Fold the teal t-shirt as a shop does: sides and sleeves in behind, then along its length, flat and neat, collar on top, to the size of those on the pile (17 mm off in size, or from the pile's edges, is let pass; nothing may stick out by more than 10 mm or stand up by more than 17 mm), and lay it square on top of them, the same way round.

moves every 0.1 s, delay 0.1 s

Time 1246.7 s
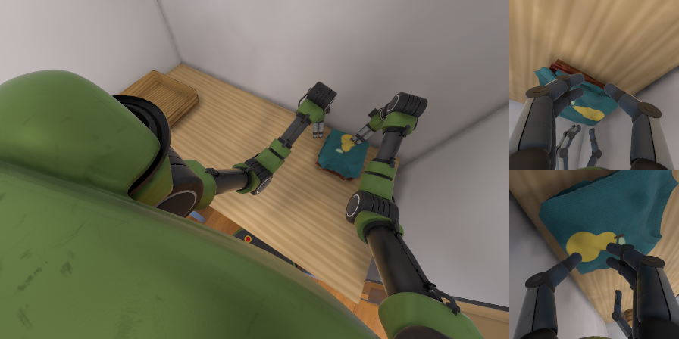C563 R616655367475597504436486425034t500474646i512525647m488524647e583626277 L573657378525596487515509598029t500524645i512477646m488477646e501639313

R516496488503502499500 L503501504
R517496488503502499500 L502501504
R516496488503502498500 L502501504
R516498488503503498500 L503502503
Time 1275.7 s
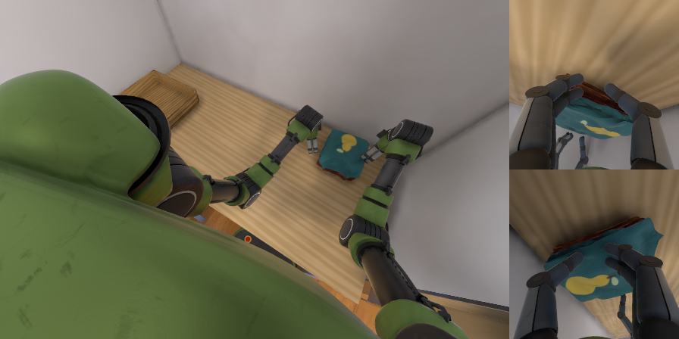C563 R626663349486599508430495429031t500475645i512523646m488523647e581639263 L571672367533593483516513598030t500524645i512477647m488477647e491648303

R515503484502503506500 L498493498
R515503485503503506500 L498493497
R514502486503503506500 L498494497
R511501489 L498495498
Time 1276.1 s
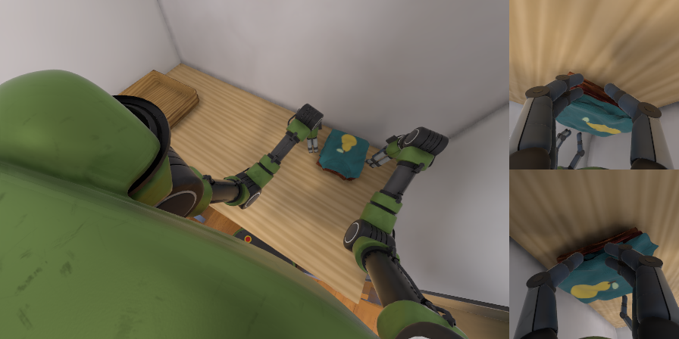C563 R631664344479597511428492431031t500475645i512523646m488523647e584640260 L571670367533593483516513598030t500524645i512477647m488477647e491648303

R507501492501501503500 L498497499
R503500496
R501500498
L499499499
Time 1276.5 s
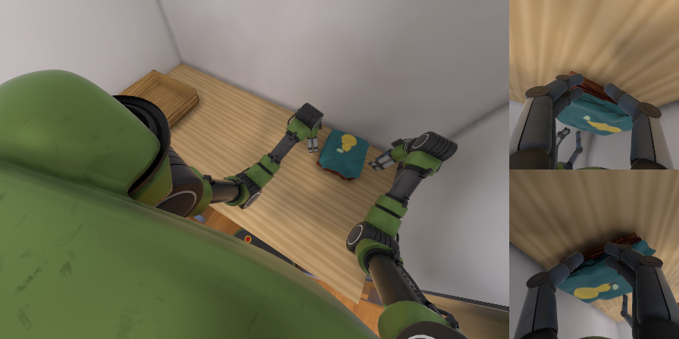C563 R634665342475596513427490432031t500475645i512523646m488523647e586640258 L570669366533593483516513598030t500524645i512477647m488477647e491648303

hold
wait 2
R499501499 L499500499
R499504499 L499502499
R499508498 L499504498
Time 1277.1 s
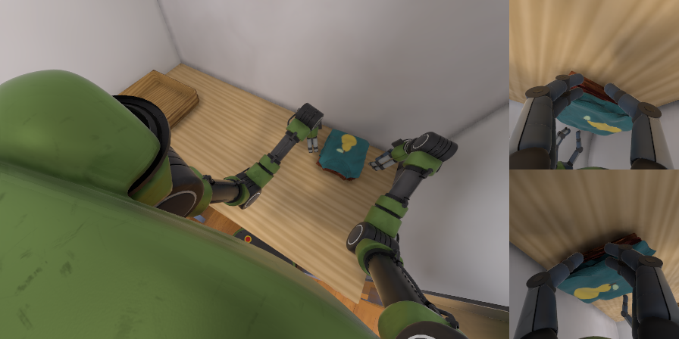C563 R634665342475596513427490432031t500475645i512523646m488523647e586640258 L570669366533593483516513598030t500524645i512477647m488477647e491648303

R499510498 L499506498
R499512498 L499507498
R499512498 L499507498
R499512498 L500506497
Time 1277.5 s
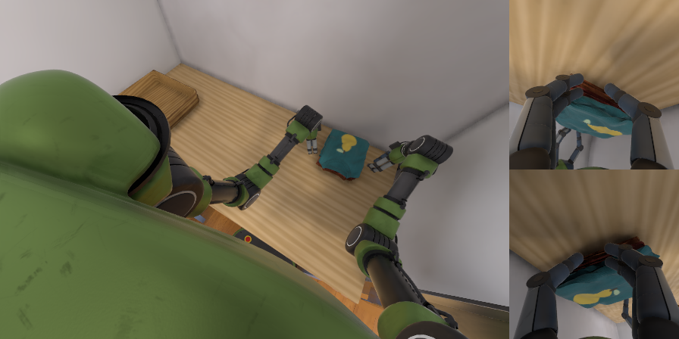C563 R634669341475596512427490432031t500475645i512523646m488523647e585641257 L570671366533593483516513598030t500524645i512477647m488477647e490648303

R498509499 L502505496
R496507501 L504504496
R493504502 L506502495
R491501503 L509500494
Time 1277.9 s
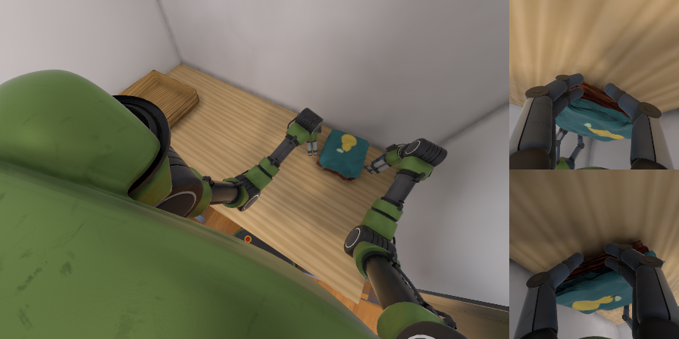C563 R633672341475596513427490432031t500475645i512523646m488523647e585642256 L571673365533593483516513598030t500524645i512477647m488477647e490649302

R490499504 L510499493
R491499504 L510499494
R493500503 L507499496
R495500502 L504499497
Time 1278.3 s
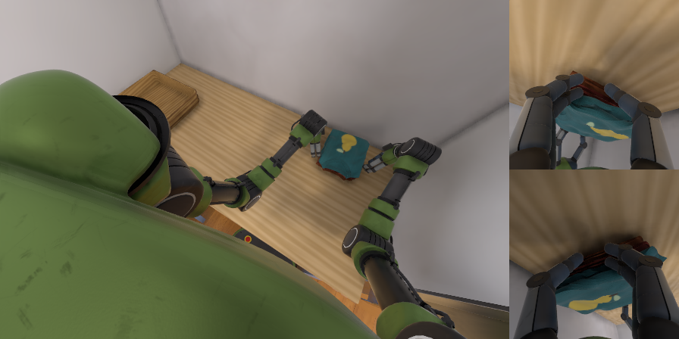C563 R630673343475596513427490432031t500475645i512523646m488523647e583642256 L575673363533593483516513598030t500524645i512477647m488477647e492648301

hold
R498500500500501499500
hold
R500499499 L498500500
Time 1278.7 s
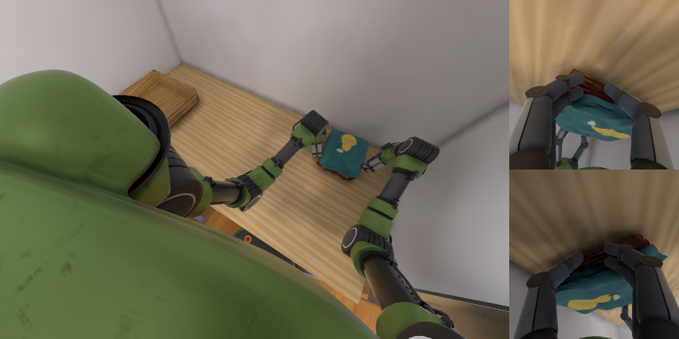C563 R629673343476596513427490432030t500475645i512523646m488523646e583642256 L575673362533593483516513598030t500524645i512477647m488477646e492648302

R501499498 L497499501
R503499497 L495499502
R505499496 L493498503
R506498496 L490498504
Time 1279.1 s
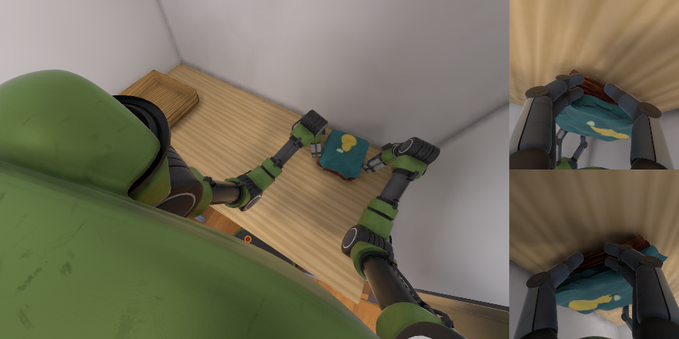C563 R630673343476596513427491433031t500475645i512523646m488523647e583642256 L575673363533593483516513598030t500524645i512477647m488477646e492648301

R506495495 L489496504
R505492495 L490493503
R502488495 L493489501
R499484495 L495486499
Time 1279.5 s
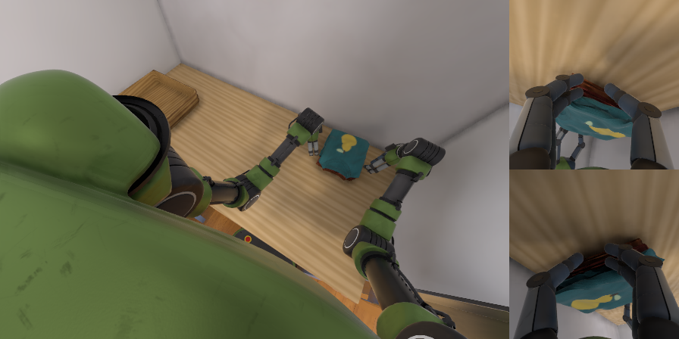C563 R632671341476596513427491433031t500475645i512523646m488523647e584642256 L571671364533593483516513598030t500524645i512477647m488477646e490649302

R497481495 L497483497
R496481495 L499482496
R494483496502499499500 L501484495502500500500
R491485496503499497500 L503486494504500500500
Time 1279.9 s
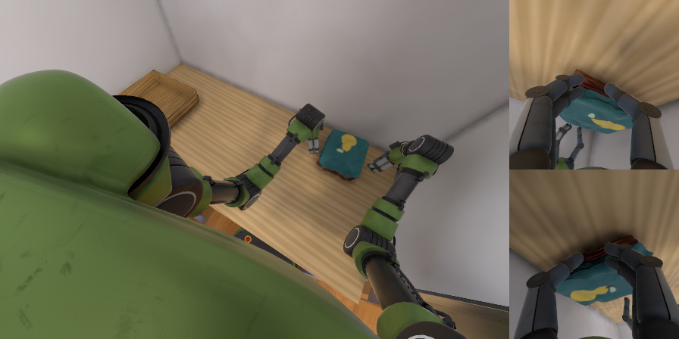C563 R632665340476596513427491433031t500475645i512523646m488523647e584642256 L571666364533593483516512598030t500524645i512477647m488477646e491648302

R487490495505499495500 L504490491508500501500
R484493495506500492500 L506492489511500501500
R482495495507499491500 L507494488513500501500
R481496496508499491500 L508495488513500501500
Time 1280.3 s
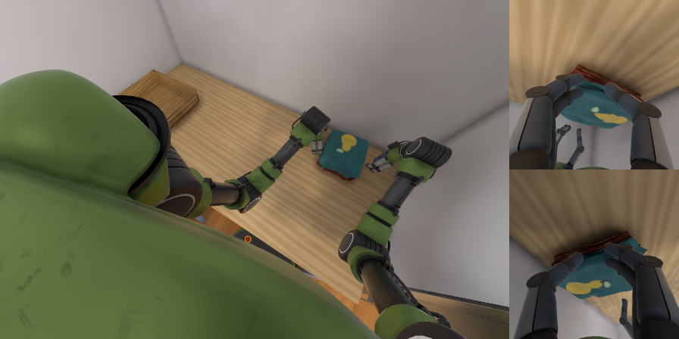C563 R628662339483597519427500432031t500475645i512523646m488523647e581644253 L572663361532594492516503599030t500524645i512477647m488477646e491649300

R482496496508499491500 L509496488513500501500
R481497496508499491500 L509496488513501501500
R482497495507499491500 L509495488513501501500
R481497495508499491500 L508496487513500501500
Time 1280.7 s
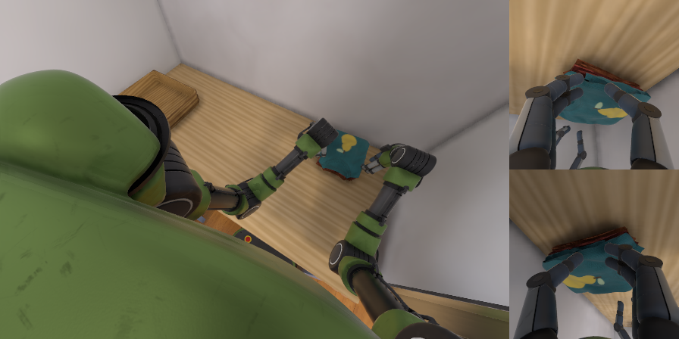C563 R622661338494596528429515432031t500475645i512523646m488523647e573649246 L576662358531595507516487598030t500524645i512477647m488477646e491650295

R482497495508500491500 L508495487514500501500
R482497496508499491500 L508496487514500501500
R482497496508499490500 L508497488514500501500
R483499497507499491500 L508498489513500501500
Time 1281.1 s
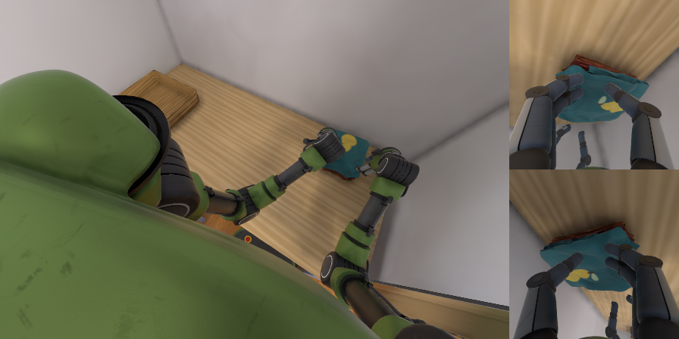C563 R615660337505593537432531433031t500475645i512523646m488523647e565654236 L579660353530592524516470594030t500524645i512477647m488477646e490652289

R485504497505500493500 L507503490509500501500
R488509499 L506508492505500501500
R492514499 L504512495
R495516500501500500500 L503514496
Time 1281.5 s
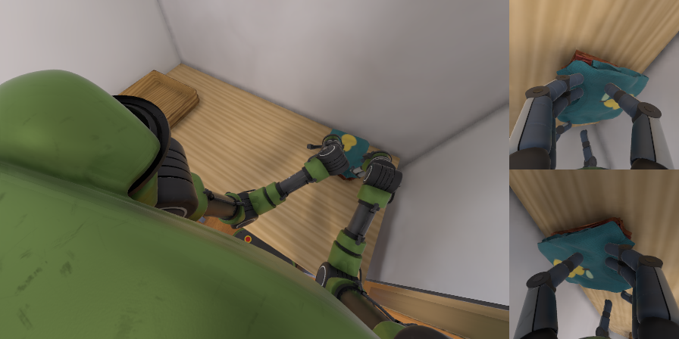C563 R612661336511590541434538435031t500475645i512523646m488523647e562655232 L582662351529590532517462591030t500524645i512477647m488477646e489652287

R497515500 L501514498
R498512500 L500512498
R499509499 L499509499
R499507499 L499507499
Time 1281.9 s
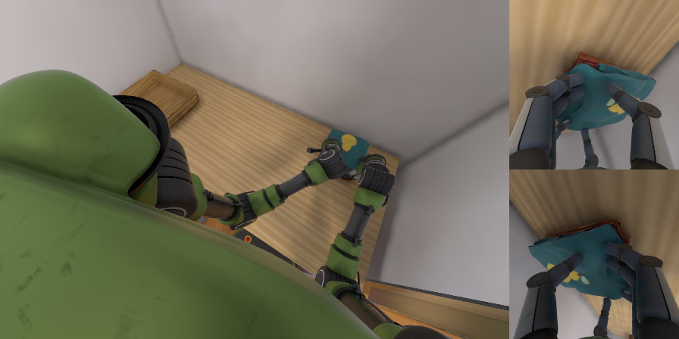C563 R611667336511590542434538435031t500475645i512523646m488523647e560656229 L582667350529590532517462591030t500524645i512477647m488477646e488653286

L499504500
R499502500 L499502500
L499501500
hold
hold
